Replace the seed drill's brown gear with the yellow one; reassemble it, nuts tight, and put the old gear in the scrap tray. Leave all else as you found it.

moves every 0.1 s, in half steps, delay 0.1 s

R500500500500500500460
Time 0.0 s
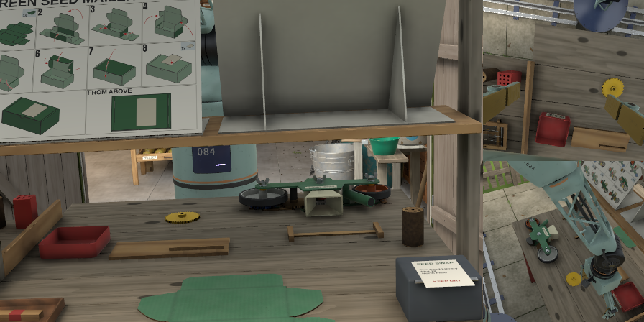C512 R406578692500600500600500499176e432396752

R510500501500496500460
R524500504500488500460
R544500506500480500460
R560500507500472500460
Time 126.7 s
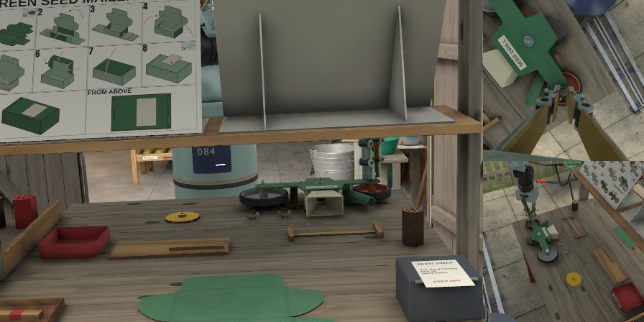C512 R581606705500600500562500579015e547417748

R500500500500420500500
R500500500500420500500
R500500500500420500500
R500500500498418500500
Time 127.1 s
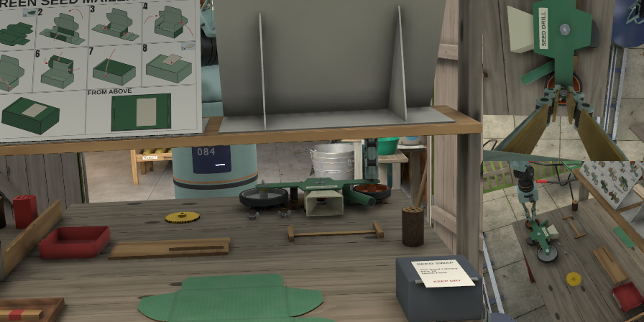C512 R581605705500600500497500600015e547417748

R500500500500418500500
R500500500500420500500
R500500500500420500500
R500500500500420500500
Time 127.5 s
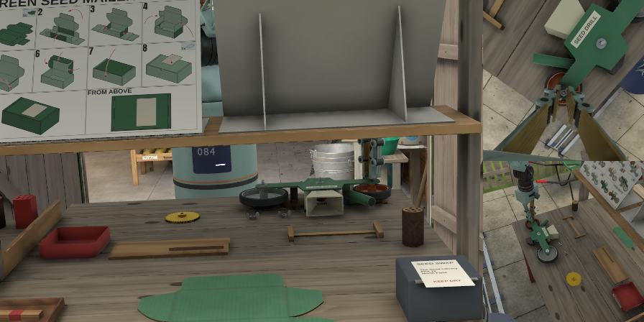C512 R581605706500600500445500584015e547417748

R500500500500420500500
R500500500498420500500
R500500500500420500500
R500498500502420500500
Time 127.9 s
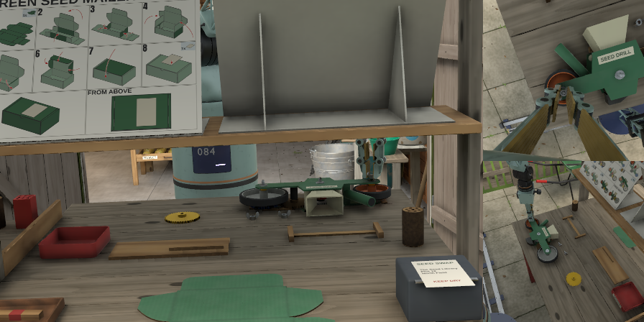C512 R581605706500600500407500536015e547416748

R500500500500418500500
R500500500500420498500
R500500500500420500500
R500500500500430500500
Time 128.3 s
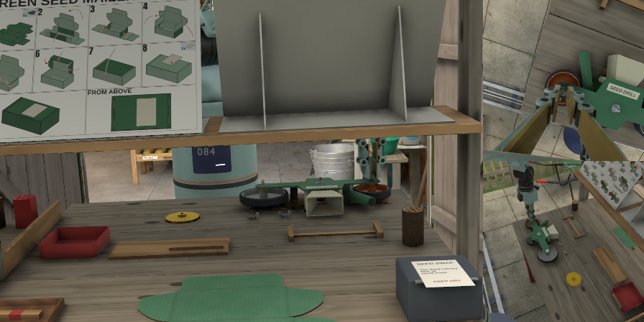C512 R581605706500600501403500475015e546416748

R500500500500460500500
hold
hold
R500500500500506500526
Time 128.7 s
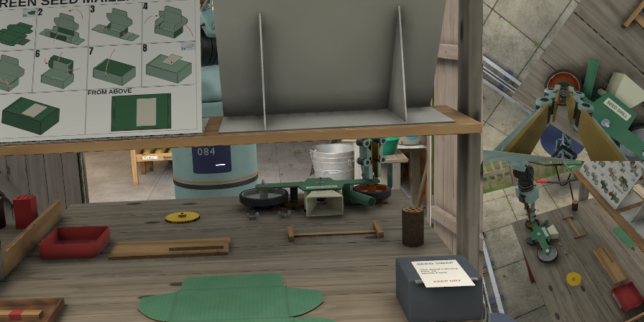C512 R581605706500600500413500451015e547417748

R500500500500514500500
R500500500500526500500
R500500500500538500500
R500500500500556500500
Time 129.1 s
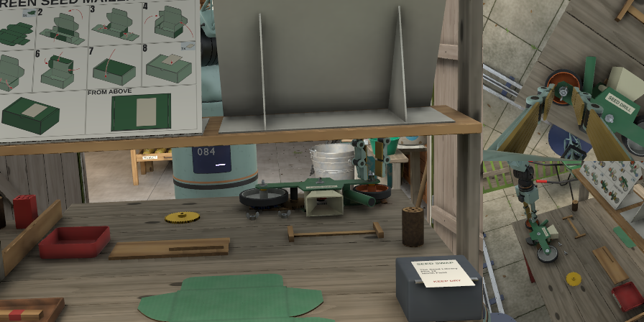C512 R581605706500600500406500465041e547416748

R500500500500572500500
R500500500500578500500
R500500500500576500500
R500500500500576500500
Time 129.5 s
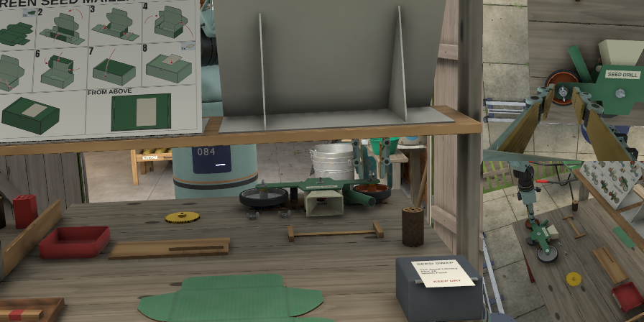C512 R581605706500600500402500518041e546416748

R500500500500578500500
R500500500500578500500
R500500500500578500500
R500500500500578500500
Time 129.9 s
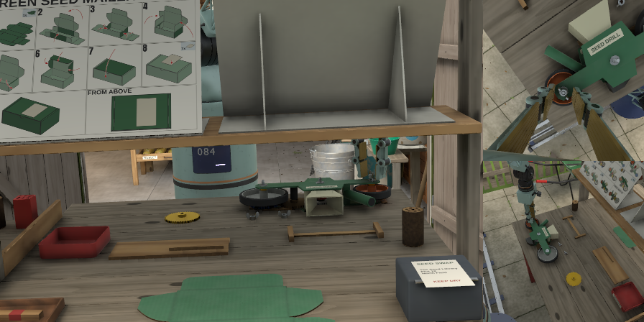C512 R581605706500600500429500571041e546416748

R500500500500578500500
R500500500500576500500
R500500500500576500500
R500500500500578500500
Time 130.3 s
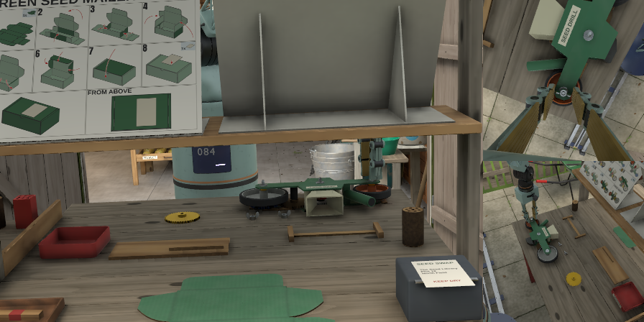C512 R581605706500600500482500598041e546416748

R500500500500578500500
R500500500500578500500
R500498500500578500500
R500498500502578500500
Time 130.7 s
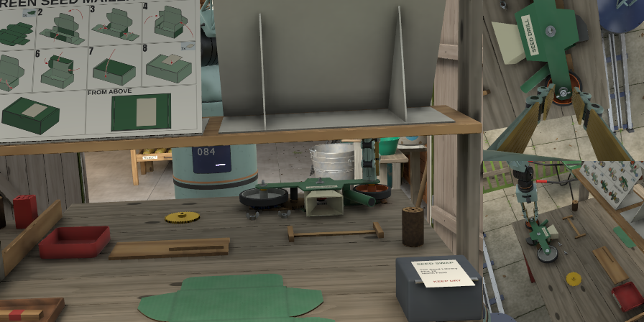C512 R581605706500600500548500588041e546416748

R500500500502578500500
R500502498500576500500
R502500500500576500500
R500500500500576500500
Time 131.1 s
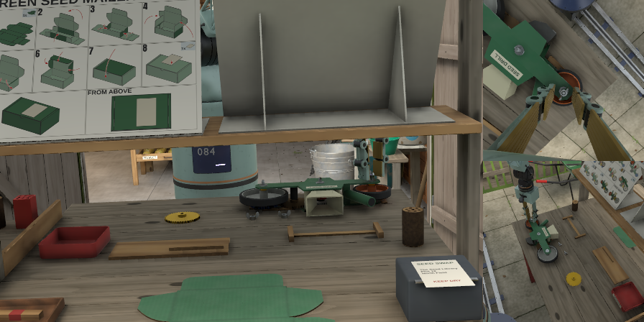C512 R581605705500600500586500552041e546416748

R500500500500578500500
R500500500500578500500
R500500500500578500500
R500500500500578500500
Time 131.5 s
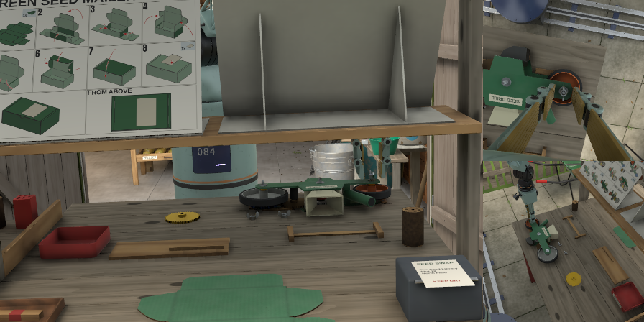C512 R581605705500600500600500494041e546416748

R500500500500578500500
R500500500500578500500
R500500500500576500500
R500500500500578500500
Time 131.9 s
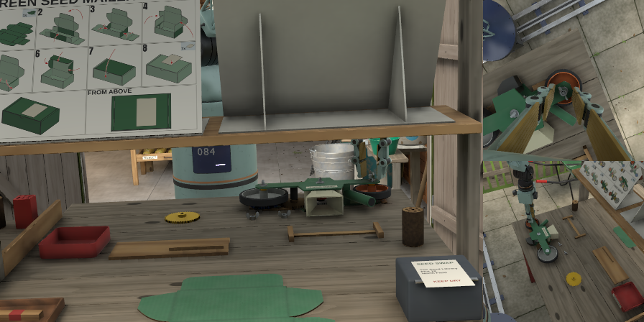C512 R581605705500600500574500432041e547416748

R500500500500578500500
R500500500500578500500
R500500500500578500500
R500500500500578500500
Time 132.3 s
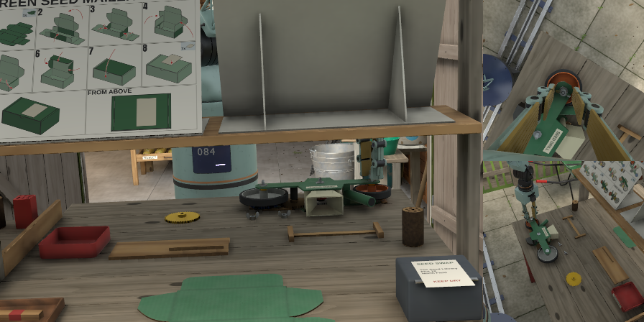C512 R581605705500600500529500404041e547416748

R500500500500578500500
R500500500500576500500
R500500500500576500500
R500500500500578500500
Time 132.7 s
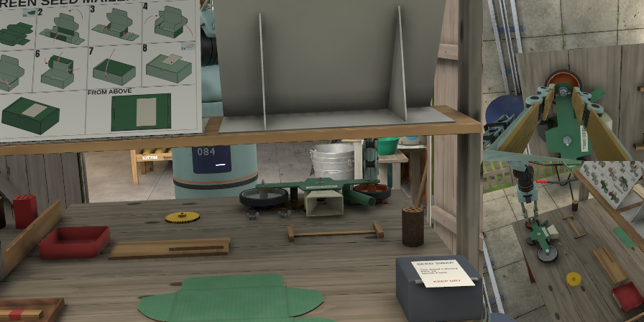C512 R581605705500600500470500405041e547416748

R500500502500568500500
R500500502500538500500
R500500500
hold
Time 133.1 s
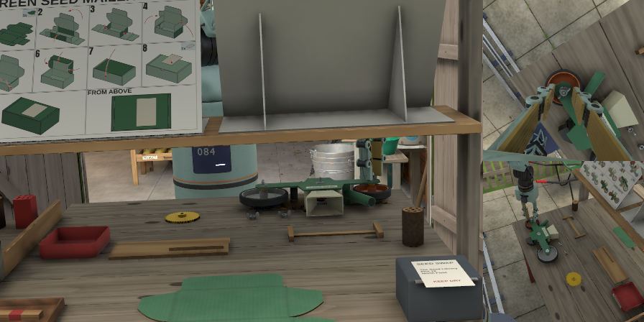C512 R581605706500600500435500424041e547416748

hold
R500500500500500500460
hold
hold
hold
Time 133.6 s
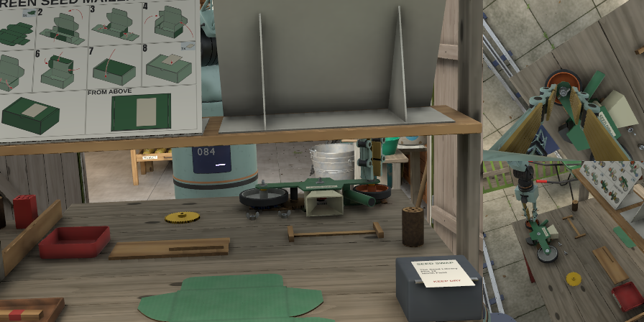C512 R581605705500600500435500424026e547416748

hold
hold
R500500500500490500500
R500500500500460500500
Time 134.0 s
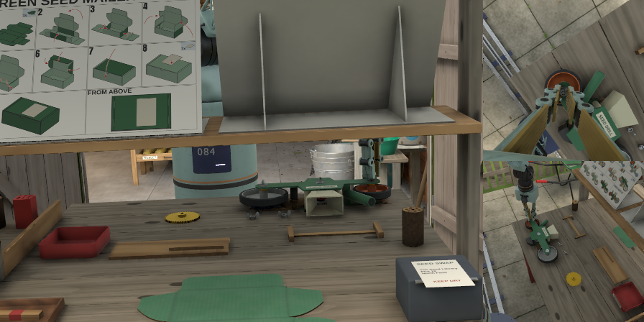C512 R581605705500600500436500423015e547416748

R500500500500432500500
R500500500500422500500
R500500500500422500500
R500500500500422500500
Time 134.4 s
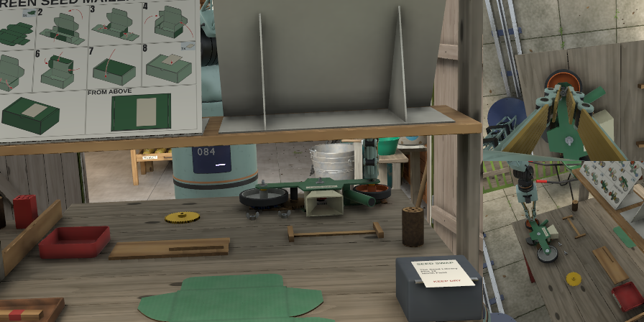C512 R581605705500600500481500402015e547416748

R500500500500424500500
R500500500500422500500
R500500500500422500500
R500500500500422500500
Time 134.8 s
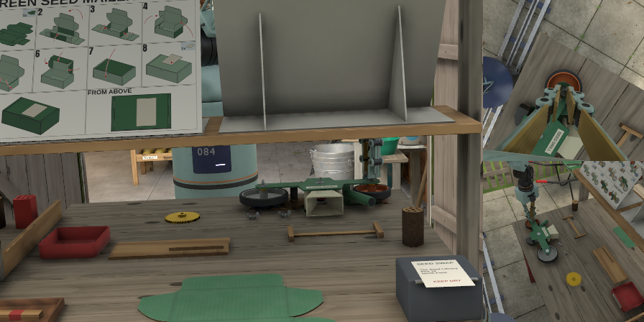C512 R581605705500600500541500409015e547416748

R500500500500422500500
R500500500500422500500
R500500500500424500500
R500500500500424500500
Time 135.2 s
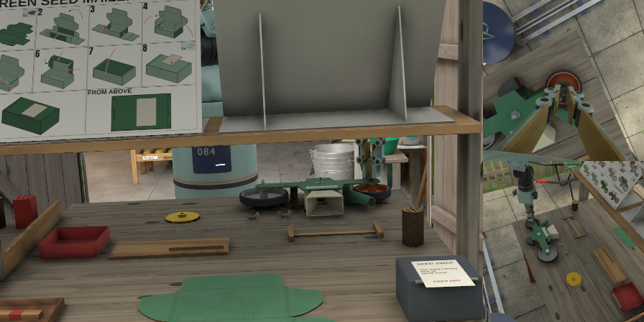C512 R581605705500600500589500454015e546416748

R500500500500422500500
R500500500500422500500
R500500500500422500500
R500500500500422500500
